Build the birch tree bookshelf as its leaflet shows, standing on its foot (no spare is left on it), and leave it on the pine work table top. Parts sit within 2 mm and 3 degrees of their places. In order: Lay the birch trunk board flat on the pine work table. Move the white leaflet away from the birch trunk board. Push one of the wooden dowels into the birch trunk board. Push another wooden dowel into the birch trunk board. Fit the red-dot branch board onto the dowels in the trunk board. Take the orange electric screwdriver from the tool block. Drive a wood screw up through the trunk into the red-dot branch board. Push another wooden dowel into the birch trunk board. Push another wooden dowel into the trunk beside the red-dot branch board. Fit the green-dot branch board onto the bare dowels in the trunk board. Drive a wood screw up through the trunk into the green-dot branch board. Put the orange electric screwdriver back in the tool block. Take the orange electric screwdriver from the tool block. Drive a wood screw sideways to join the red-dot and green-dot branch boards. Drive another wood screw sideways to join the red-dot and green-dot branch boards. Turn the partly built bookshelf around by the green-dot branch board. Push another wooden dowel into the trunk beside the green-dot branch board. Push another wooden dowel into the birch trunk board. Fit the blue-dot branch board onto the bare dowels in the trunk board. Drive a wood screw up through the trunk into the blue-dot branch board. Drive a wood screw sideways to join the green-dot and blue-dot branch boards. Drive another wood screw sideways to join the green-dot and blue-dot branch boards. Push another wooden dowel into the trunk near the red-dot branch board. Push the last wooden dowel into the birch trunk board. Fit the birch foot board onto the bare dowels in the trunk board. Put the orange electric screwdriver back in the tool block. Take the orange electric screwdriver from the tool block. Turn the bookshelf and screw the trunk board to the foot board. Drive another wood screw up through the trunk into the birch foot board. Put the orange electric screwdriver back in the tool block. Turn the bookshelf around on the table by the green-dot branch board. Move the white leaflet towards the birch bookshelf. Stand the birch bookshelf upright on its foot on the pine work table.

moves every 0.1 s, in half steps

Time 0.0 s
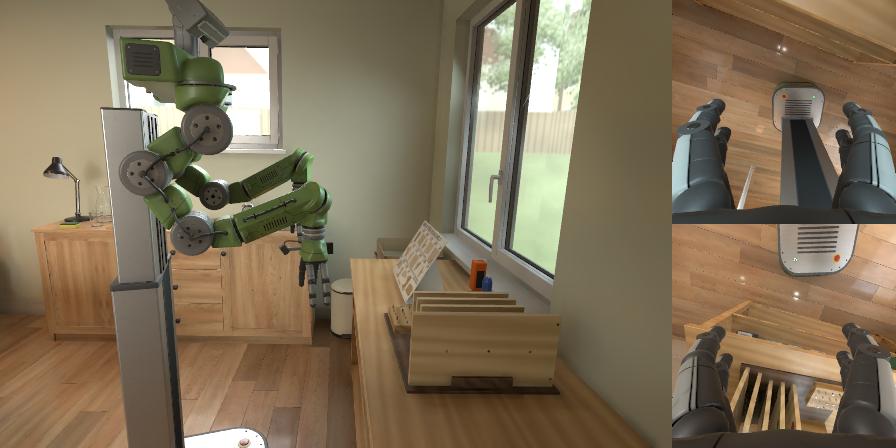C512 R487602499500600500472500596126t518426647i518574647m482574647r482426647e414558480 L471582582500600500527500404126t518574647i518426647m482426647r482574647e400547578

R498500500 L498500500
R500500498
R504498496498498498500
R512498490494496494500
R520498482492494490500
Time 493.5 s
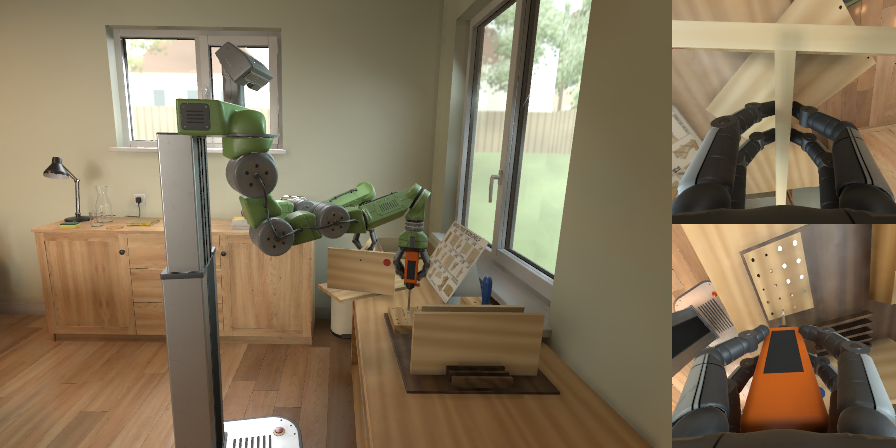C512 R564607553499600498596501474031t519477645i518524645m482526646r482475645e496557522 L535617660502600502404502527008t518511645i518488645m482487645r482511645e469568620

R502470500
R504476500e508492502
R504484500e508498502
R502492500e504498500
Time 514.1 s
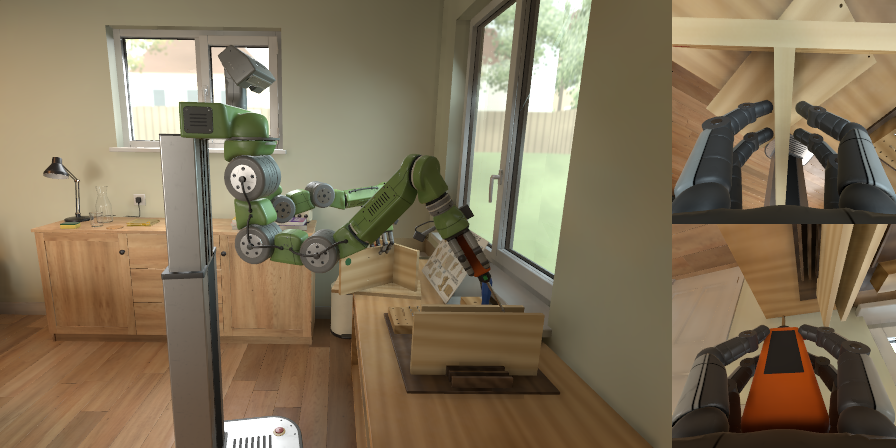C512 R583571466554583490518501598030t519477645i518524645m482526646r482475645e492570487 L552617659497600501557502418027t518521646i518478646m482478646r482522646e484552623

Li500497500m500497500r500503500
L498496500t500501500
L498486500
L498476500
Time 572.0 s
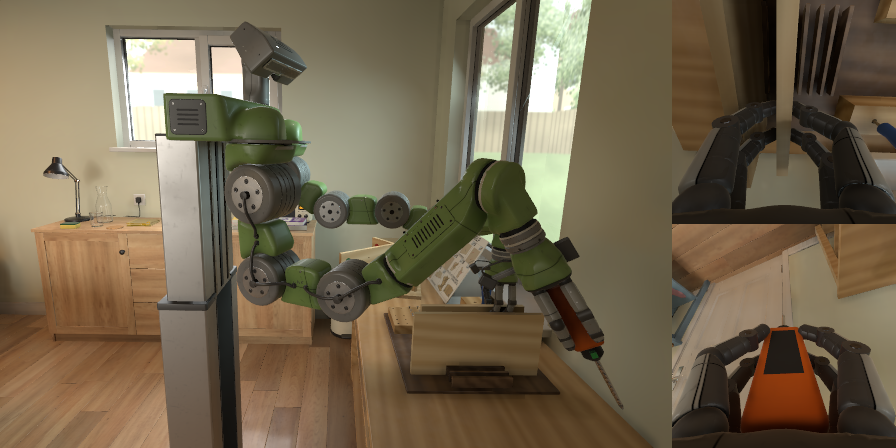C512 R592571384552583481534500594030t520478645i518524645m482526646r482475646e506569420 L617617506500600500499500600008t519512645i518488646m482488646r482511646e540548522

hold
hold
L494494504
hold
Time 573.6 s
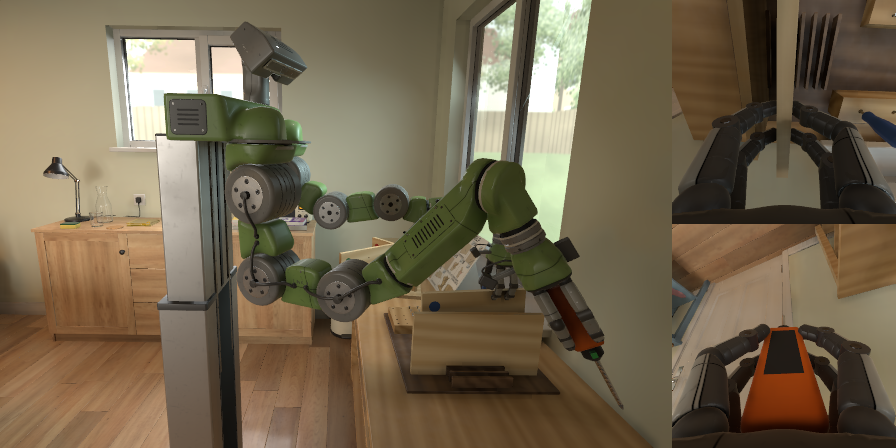C512 R592571384552583481534500594030t520478645i518524645m482526646r482475646e506569420 L616603506501600500498500600008t519512645i518488646m482488646r482512646e539542522

L494384502
L494380504
L494380504
L494388510500502502500
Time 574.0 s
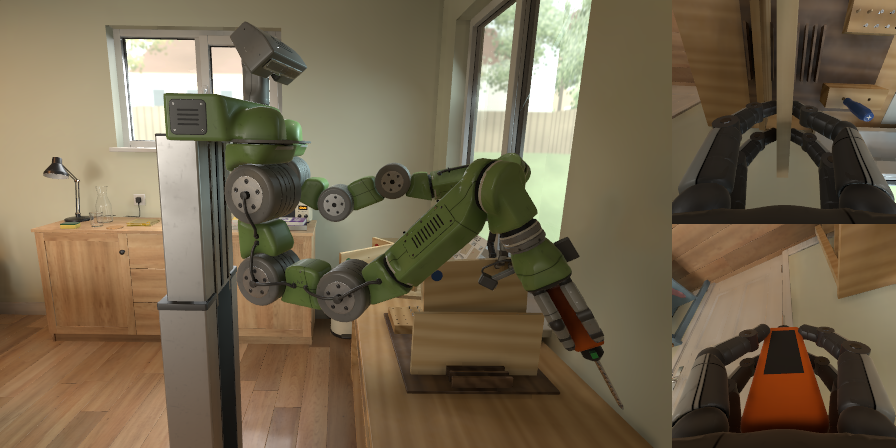C512 R592571384552583481534500594030t520478645i518524645m482526646r482475646e506569420 L616579506501600500498500600008t519512645i518488646m482488646r482511646e540526522

L494398520
L494420544500506502500
L494446570500510504500
L496474596500512504500
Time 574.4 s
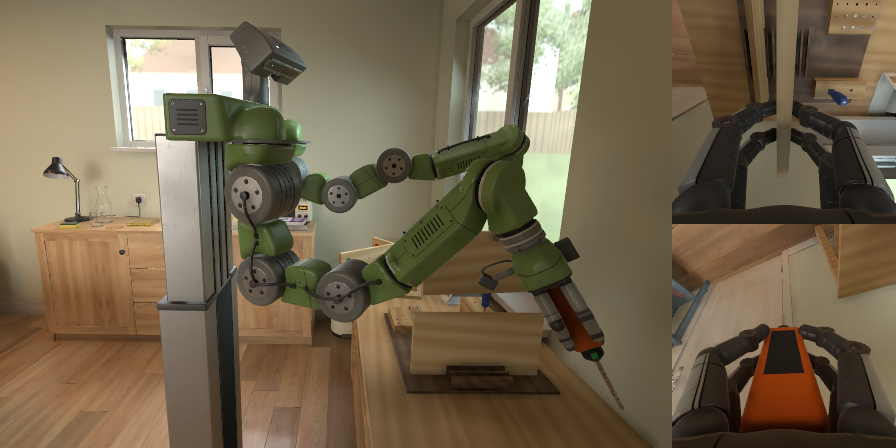C512 R592571384552583481534500594030t520478645i518524645m482526646r482475646e506569420 L617563514501600500503500600008t519512645i518488646m482488646r482511646e541517526

L498488610500514502500
L496496616500514502500
L492496614502514502500
L486498612502516504500
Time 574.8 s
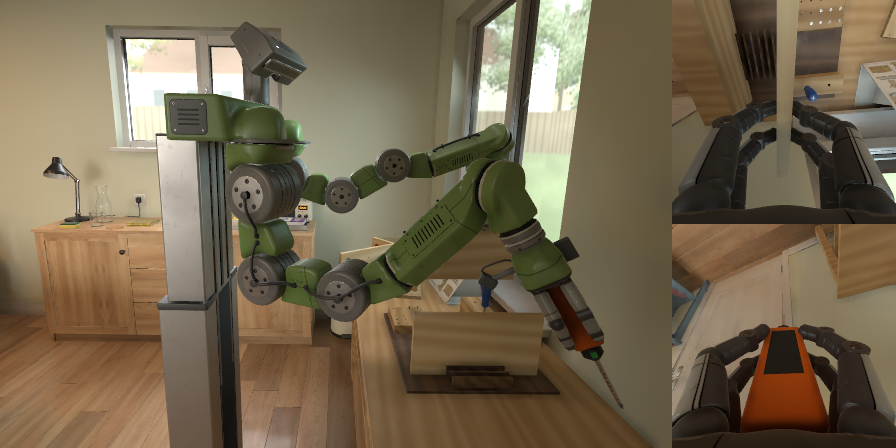C512 R592571384552583481534500594030t520478645i518524645m482526646r482475646e506569420 L617562537501600500513500599008t519512645i518488646m482488646r482511646e541518537

L480496612502516504500
L476494612502514502500
L472496612502514502500
L470496610500516502500
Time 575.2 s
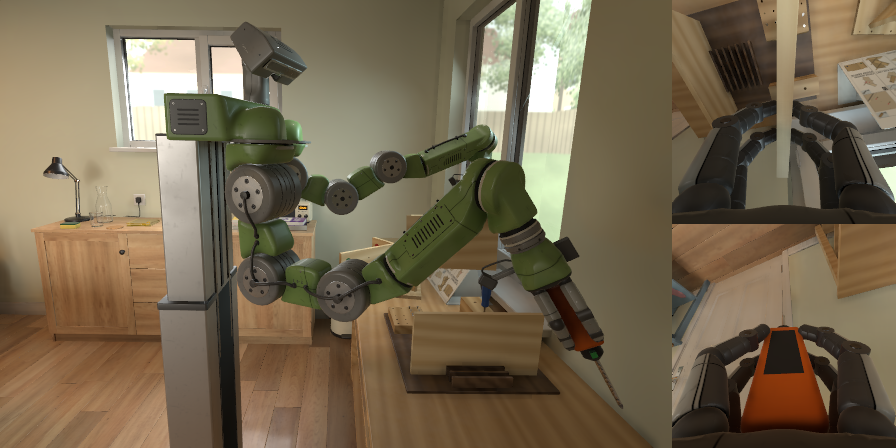C512 R592571384552583481534500594030t520478645i518524645m482526646r482475646e506569420 L613562561500600501524499597008t519512645i518488646m482488646r482512646e539520549

L468496610502516504500
L464496608502514504500
L456496606502514502500
L452496602502516502500
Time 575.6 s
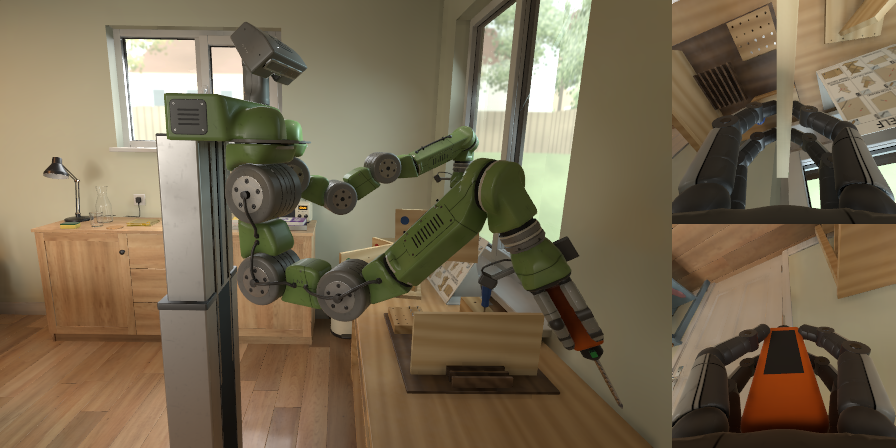C512 R592571385552583481534500594030t520478645i518524645m482526646r482475646e506569420 L607563584500600501535499594008t519512645i518488646m482488646r482511646e535522561

L450494602502516502500
L448494600502516504500m500548461
L448494592502514504500
L464496556502508502500
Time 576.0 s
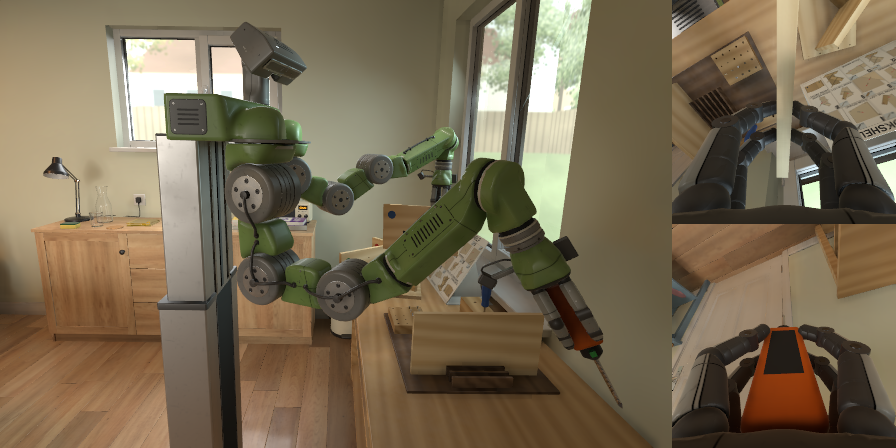C512 R592571385552583481534500594030t520478645i518524645m482526646r482475646e506569420 L598562603499600501545500590008t519512645i518488646m482488646r482511646e531523571

L484496518
hold
L496494494504500504500
hold
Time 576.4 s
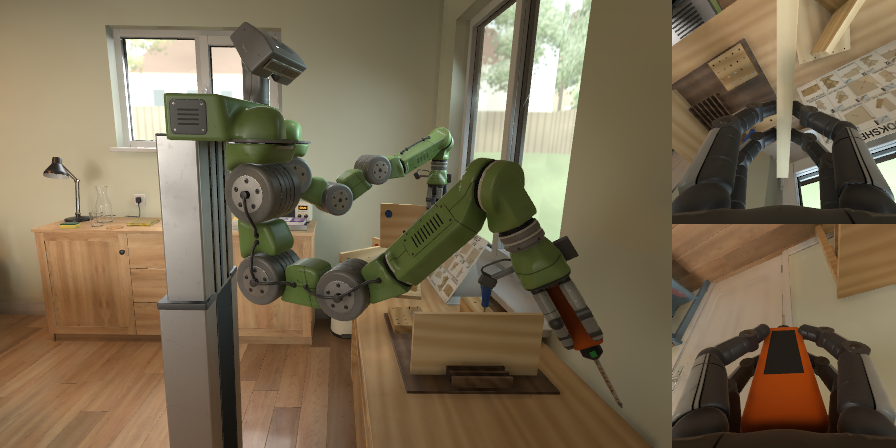C512 R592571385552583481534500594030t520478645i518524645m482526646r482475646e506569420 L595563608500600501547499589008t519512645i518488646m482488646r482512646e530524572

hold
hold
hold
L496496496
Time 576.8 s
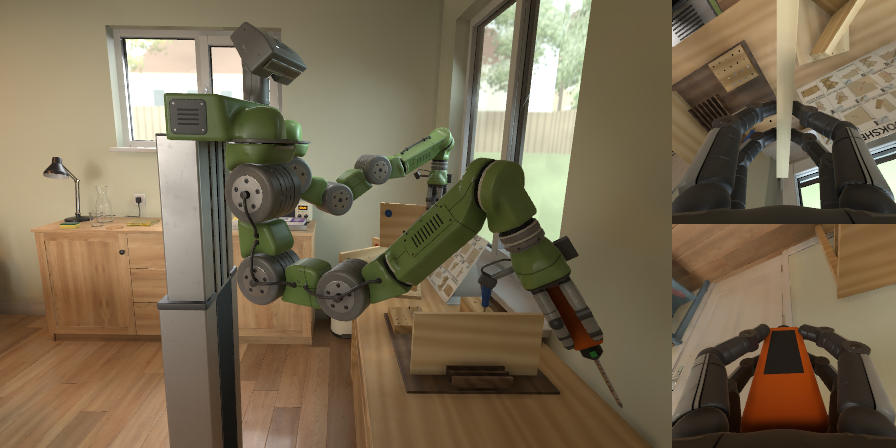C512 R592571385552583481534500594030t520478645i518524645m482526646r482475646e506569420 L595563608499600502547499588008t519512645i518488646m482488646r482511646e530524572

L496496494
L496496494
hold
hold
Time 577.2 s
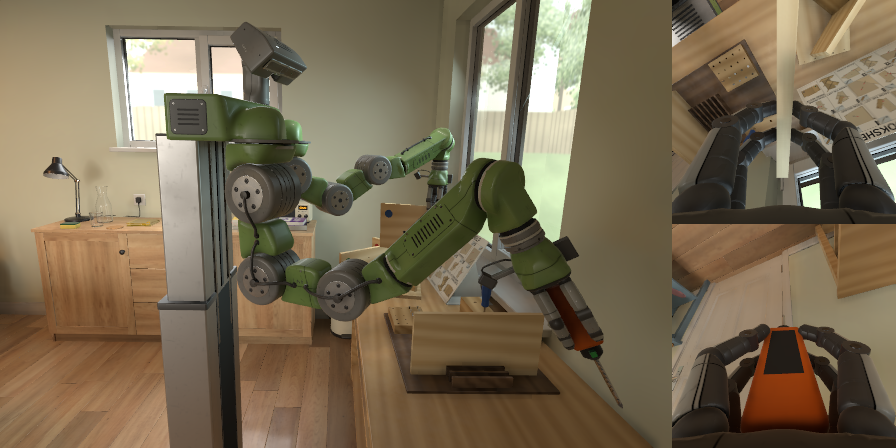C512 R592571385552583481534500594030t520478645i518524645m482526646r482475646e506569420 L595563607499600502547499588008t519512645i518488646m482488646r482511646e530524572

hold
L468494536502506502500
L442494574502512504500
Rt498535482i501450464m501450472r501550469 L428496594500516504500
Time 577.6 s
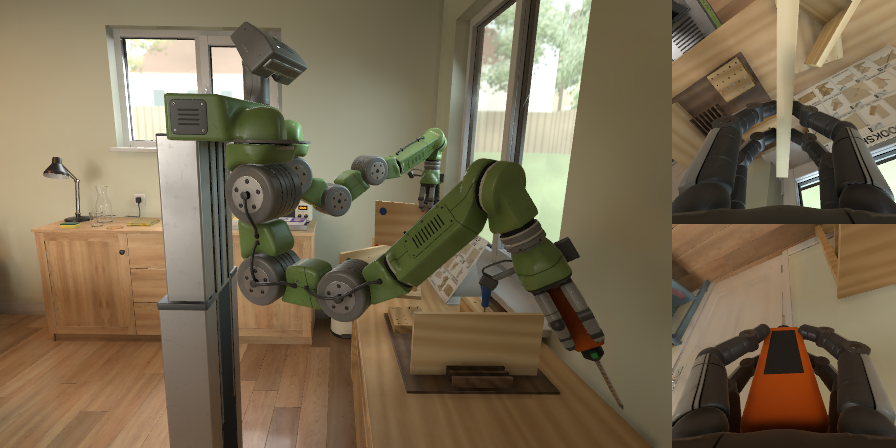C512 R592571384552583481534500594030t520478645i518524645m482526646r482475646e506569420 L590563614498600502550499586008t519512645i518488646m482488646r482511646e527525576

Re504496500 L428496592500516502500e474518548
L424496588502516502500e470516544
Re504496500 L422496582502516504500e468512542
L420492576502516504500e464502538
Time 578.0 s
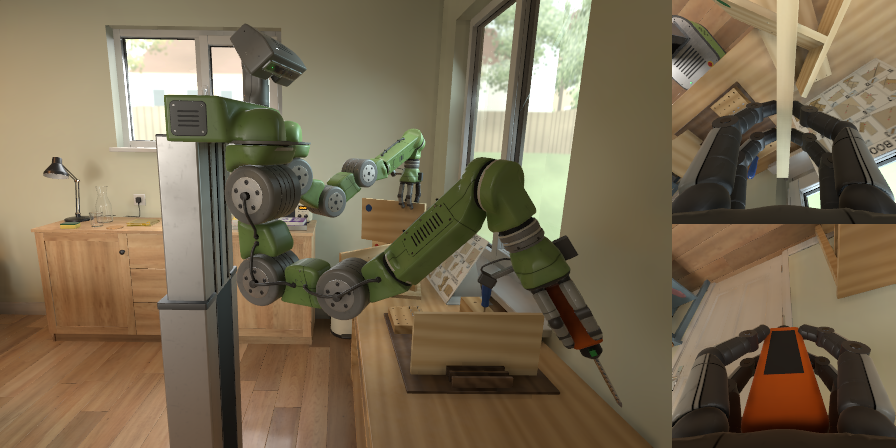C512 R592571385552583481534500594030t519478645i518524645m482526646r482475646e506569420 L575563634498600502560500580008t519512645i518488646m482488646r482512646e520527586

L416494572502516504500
L412494570504516502500
L410494570504516502500
L406492568502516504500
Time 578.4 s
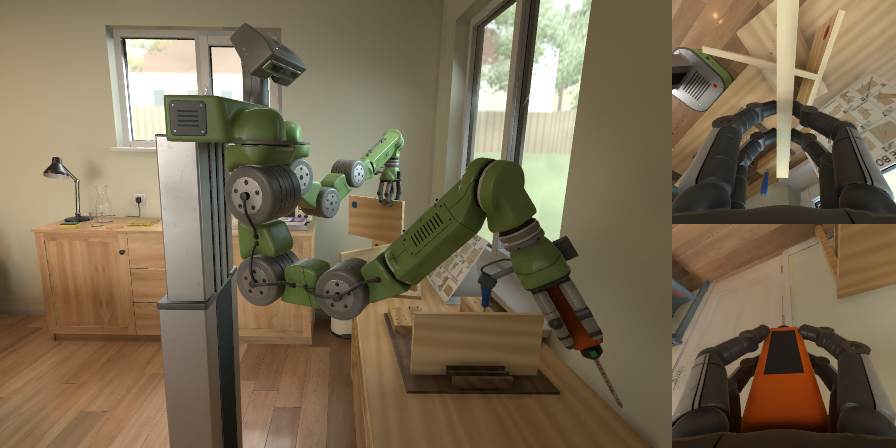C512 R592571385552583481534500594030t519478645i518524645m482526646r482475646e506569420 L555563651498600503571500571008t519512645i518488646m482488646r482512646e511529593

L404494562502516504500
L402494556502514504500
L402496550502514504500
L406498546504514502500
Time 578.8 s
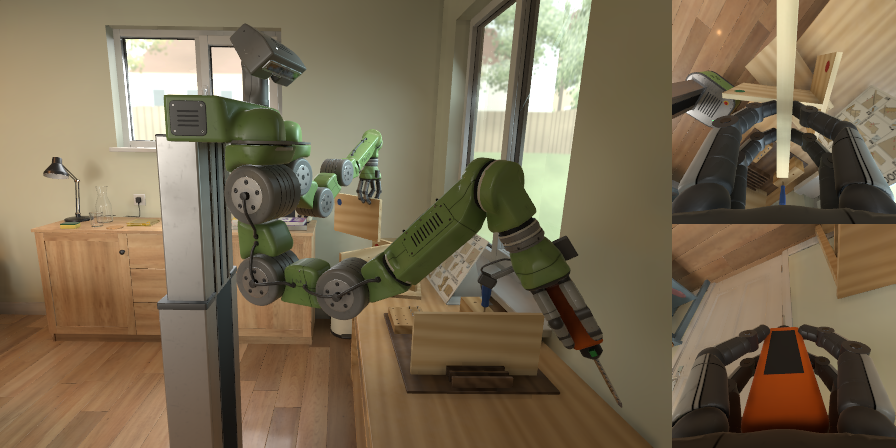C512 R592571385552583481534500594030t519478645i518524645m482526646r482475646e506569420 L537563662497600502577501564008t519512645i518488646m482488646r482512646e501529599

L414506542504514502500
L434524532502510502500i500548460m500548462
Re502496500 L458544518502506504500e482540508
L480562506
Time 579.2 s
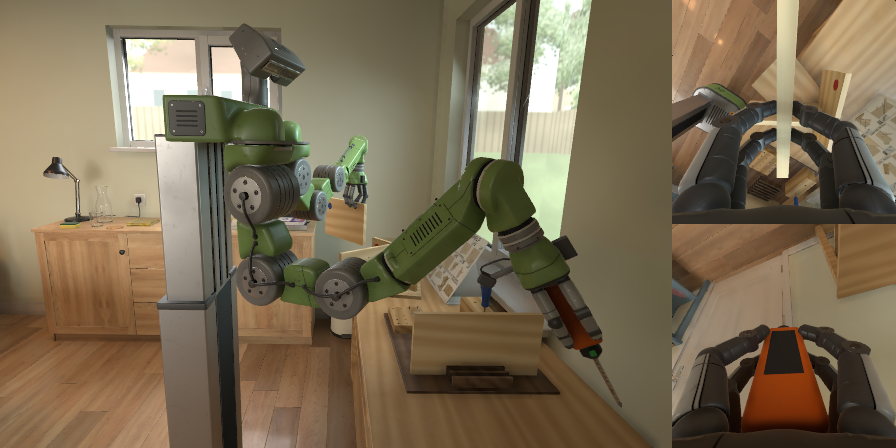C512 R592570385552583481534500594030t519478645i518524645m482526646r482475646e506569420 L523571670497600503582501557008t519512645i518488646m482488646r482512646e494535602

L494570500
L498576496
Re502496500 L498576496e496566492
L496576496
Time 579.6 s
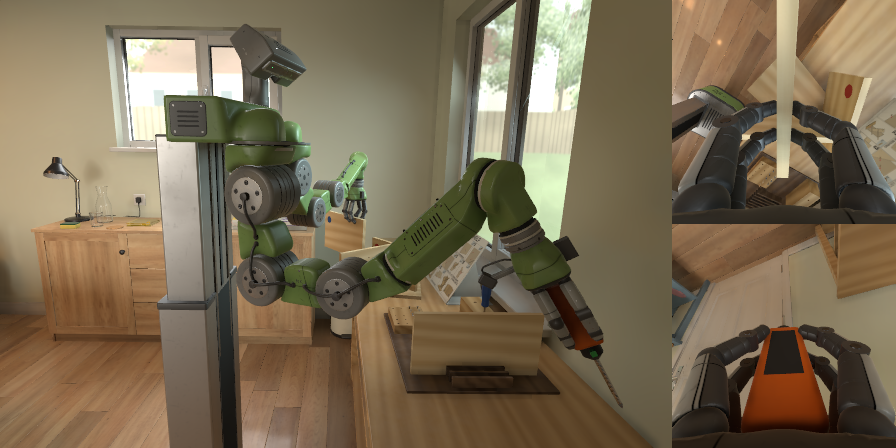C512 R592571385552583481534500594030t519478645i518524645m482526646r482475646e506569420 L523588670496600503582501557008t519512645i518488646m482488646r482511646e494548602

L496574498
L498570498
L498564498
L498548496
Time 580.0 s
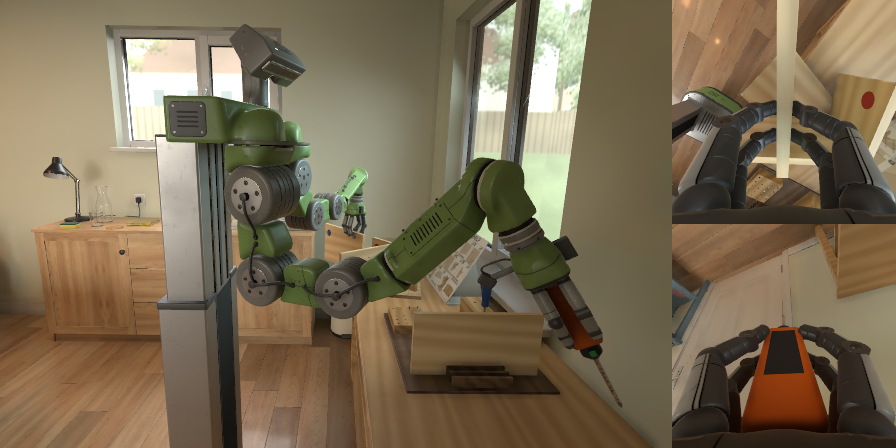C512 R592571385552583481534500594030t519478645i518524645m482526646r482475646e506569420 L522604670496600503582502557008t519512645i518488646m482488646r482511646e493560600

L498528496
L498510496
L498498496504502500500
hold
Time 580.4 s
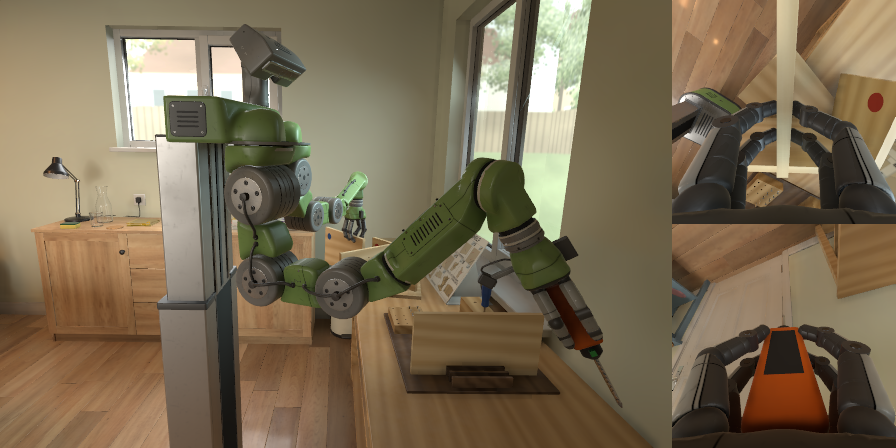C512 R592571385552583481534500594030t519478645i518524645m482526646r482475646e506569420 L523607670497600503582501557008t519512645i518488646m482488646r482511646e493563600

hold
hold
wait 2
L500492498
hold
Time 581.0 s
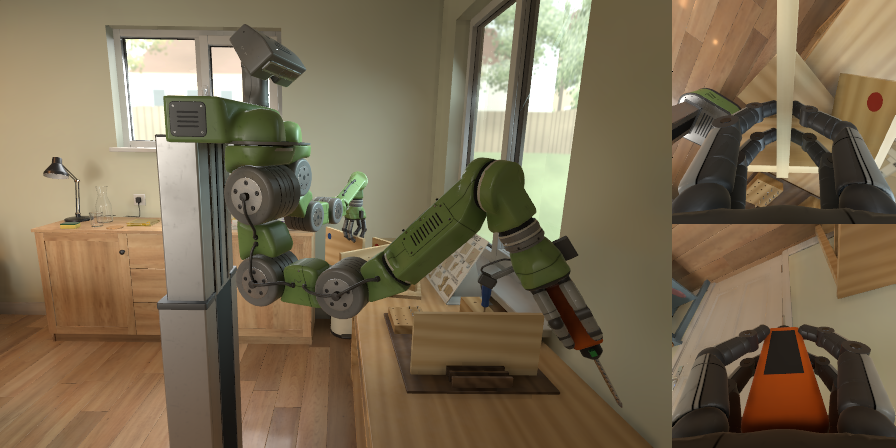C512 R592571385552583481534500594030t519478645i518524645m482526646r482475646e506569420 L523607670497600503582501557008t519512645i518488646m482488646r482512646e493563600

hold
hold
L500496494
L502498492
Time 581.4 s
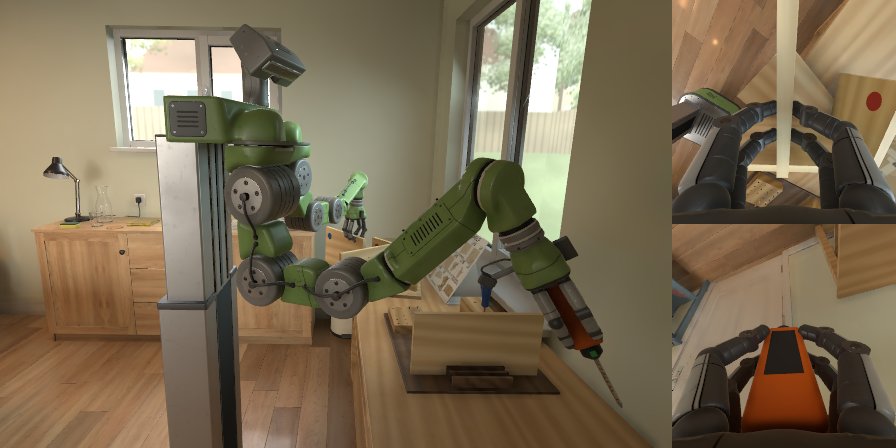C512 R592571385552583481534500594030t519478645i518524645m482526646r482475646e506569420 L523607670497600504582501557008t519512645i518488646m482488646r482512646e493563599

L506500488502500500500
L506500488
L506500486
L506500486
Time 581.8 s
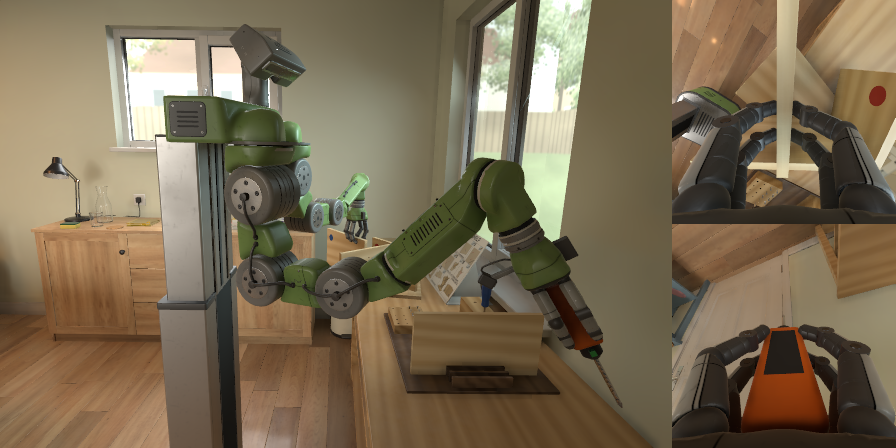C512 R592571385552583481534500594030t519478645i518524645m482526646r482475646e506569420 L525608667497600503582500557008t519512645i518488646m482488646r482512646e493564598

L504502488
L502502490
L502504492
L500504494
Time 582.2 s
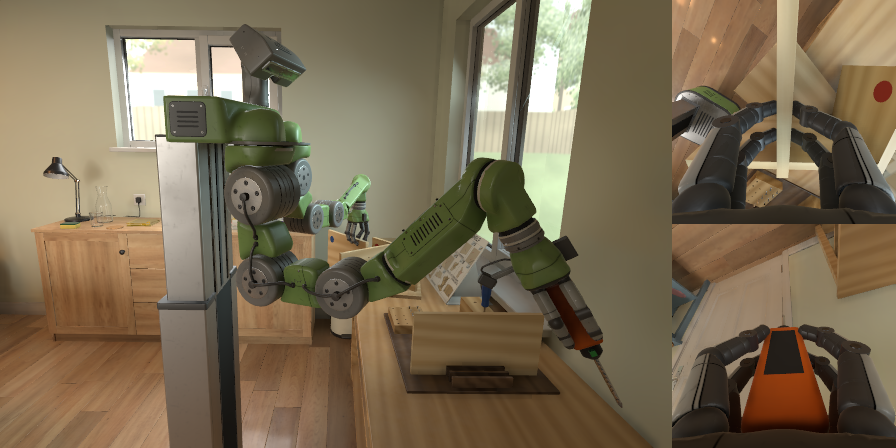C512 R592571385552583481534500594030t519478645i518524645m482526646r482475646e506569420 L526609666497600504582500557008t519512645i518488646m482488646r482512646e494566597

L500506494
L500508496
L500508496
L500514496
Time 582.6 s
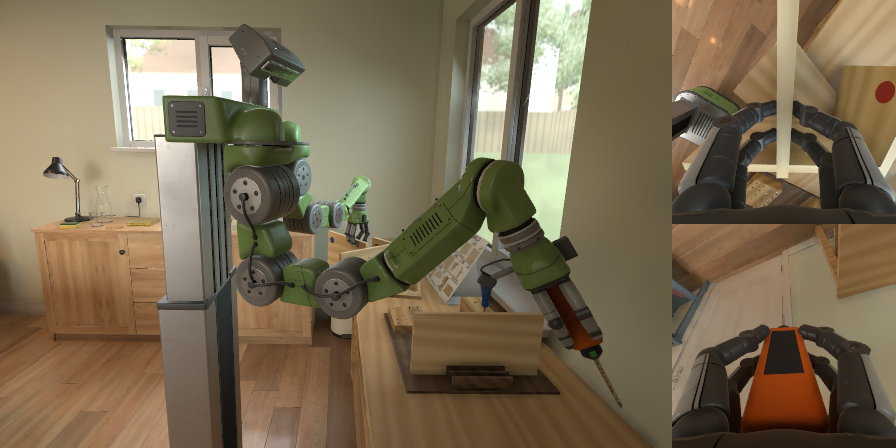C512 R592571385552583481534500594030t519478645i518524645m482526646r482475646e506569420 L526611666497600504582500557008t519512645i518488646m482488646r482511646e494567597

L500518496i500548459r500453462
L500520496
L500522496
L500524496
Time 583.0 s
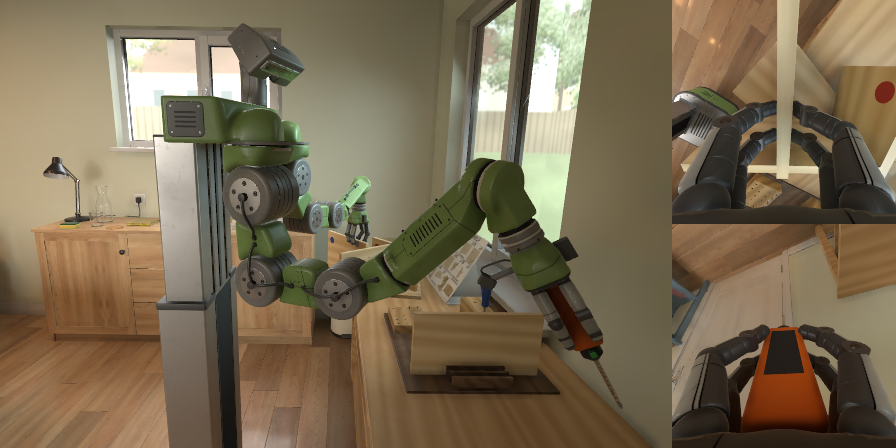C512 R592571384552583481534500594030t519478645i518524645m482526646r482475646e506569420 L526611666497600505582500557008t519512645i518488646m482488646r482511645e494567597

L500524494498502502500
Lt500465476i500547462
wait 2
L498520494
L498518494
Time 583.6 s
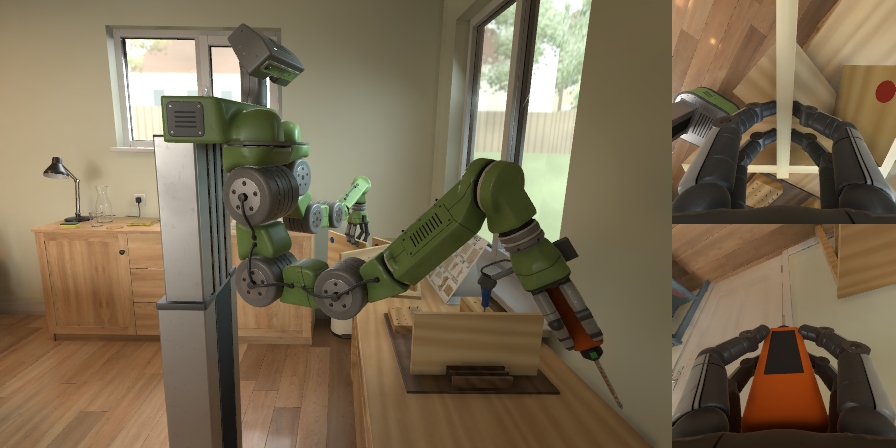C512 R592571384552583481534500594030t519478645i518524645m482526646r482475646e506569420 L526611666497600504583500556008t519511645i518488646m482488646r482511645e494567597

L498514494
L498510492
L500508490
Ri501450465m501450471r501550469 L500506490
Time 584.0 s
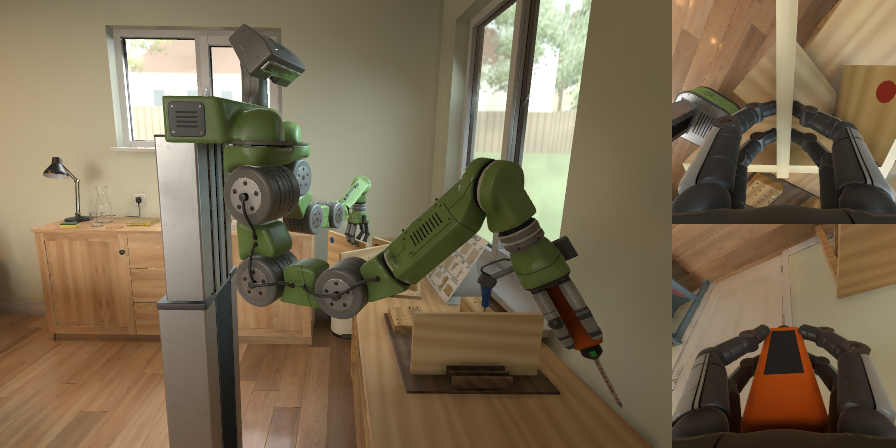C512 R592571385552583481534500594030t519478645i518524645m482526646r482475646e506569420 L526611666497600504583500556008t519511645i518488646m482488646r482511645e494567597

L500506488500500500500
hold
L500508490
L500508494
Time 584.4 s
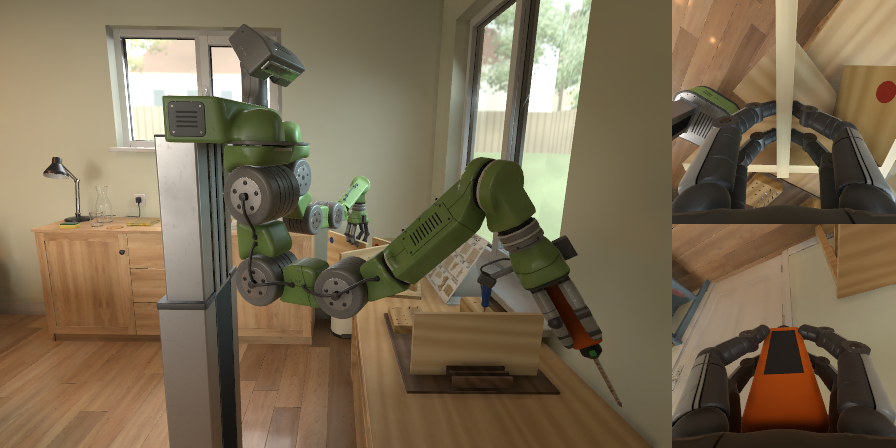C512 R592571385552583481534500594030t519478645i518524645m482526646r482475646e506569420 L526611666498600504582500557008t519511645i518488646m482488646r482512645e494567596

L500512494
L498516494
L498518494
L500522494
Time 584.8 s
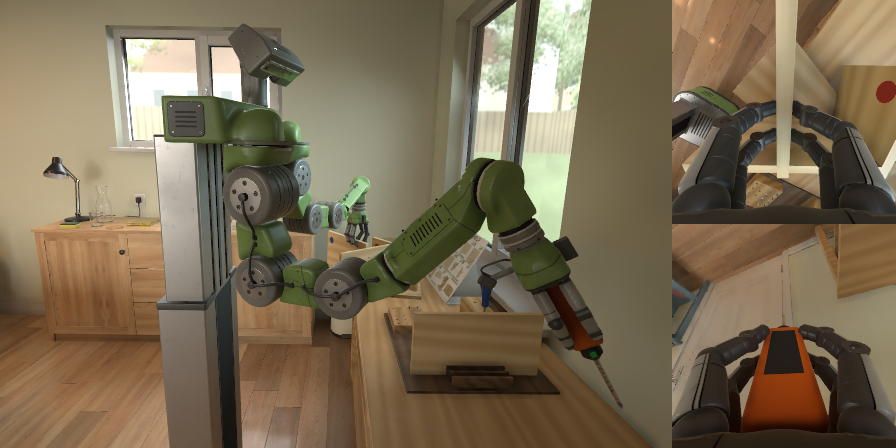C512 R592571384552583481534500594030t519478645i518524645m482526646r482475646e506568420 L526611666498600504582500557008t519511645i518488646m482488646r482511645e494567596

L500524494
hold
hold
L500520494
L500516494
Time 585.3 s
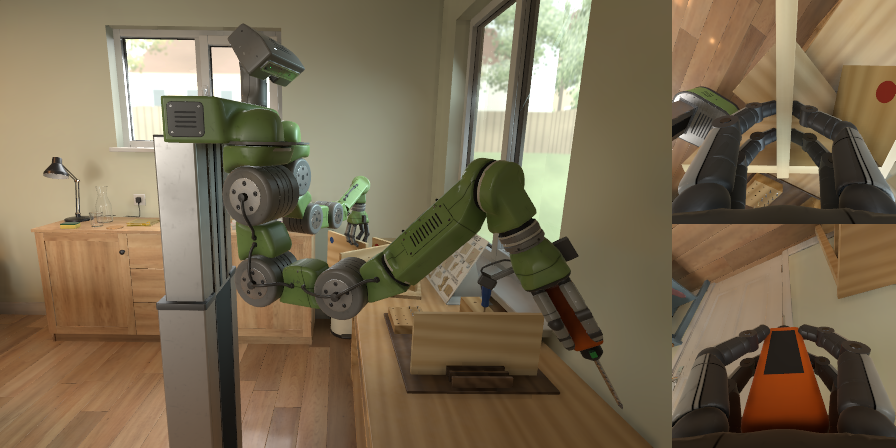C512 R592571384552583481534500594030t519478645i518524645m482526646r482475646e506569420 L526611666498600504582500557008t519511645i518488646m482488646r482511645e494567597

L500510496
L500504496
L498498496
L498492496
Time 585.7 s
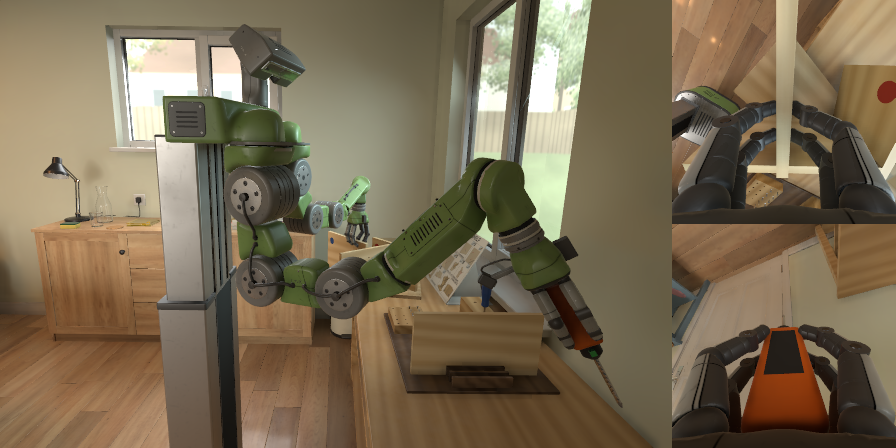C512 R592571385552583481534500594030t519478645i518524645m482526646r482475646e506569420 L526611666497600503582500557008t519511645i518488646m482488646r482511645e494567597

L498484498
L496480500
L492480502
L490484506
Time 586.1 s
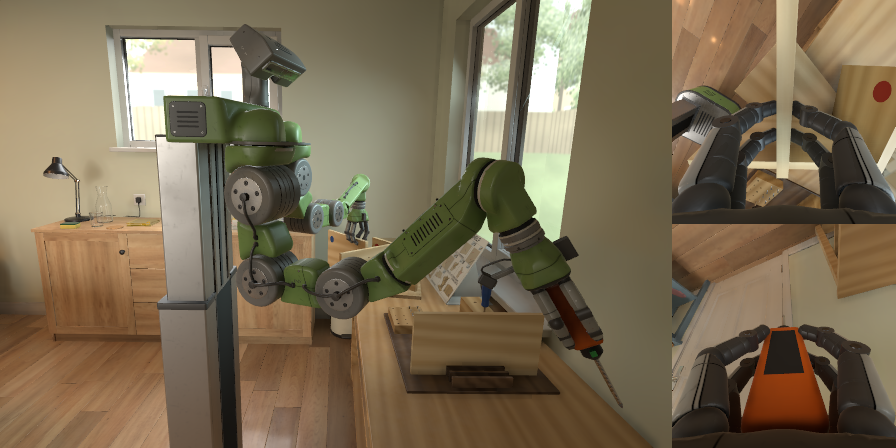C512 R592571385552583481534500594030t519478645i518524645m482526646r482475646e506568420 L525609666497600503583500556008t519511645i518488646m482488646r482511645e494565597

L488488510
L488490512
L492492508
L494492504
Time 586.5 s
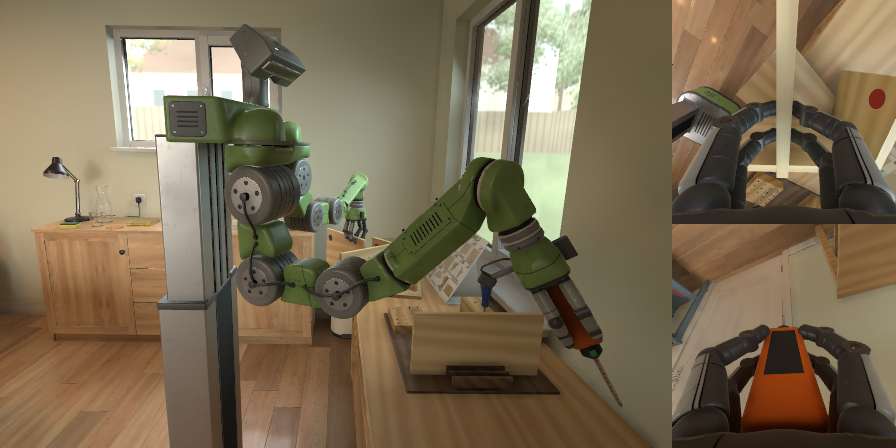C512 R592571385552583481534500594030t519478645i518524645m482526646r482475646e506568420 L524608669497600503583501556008t519511645i518488646m482488646r482511645e493564599

hold
hold
hold
hold
L500496494
